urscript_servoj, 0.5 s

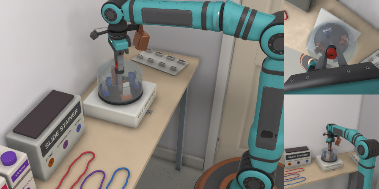R joints 13 -1 97 0 84 138, 629 -128 200, 0 0 -100, 49 -87 -1, 30. Camera 343 1014 943, 14 -79 -60, -99 -17 0
servoj([0.2229, -0.0248, 1.6950, 0.0045, 1.4721, 2.4036])
rq_move(186)

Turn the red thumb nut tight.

servoj([0.2228, -0.0264, 1.6952, -0.0036, 1.4713, 2.4247])
rq_move(161)
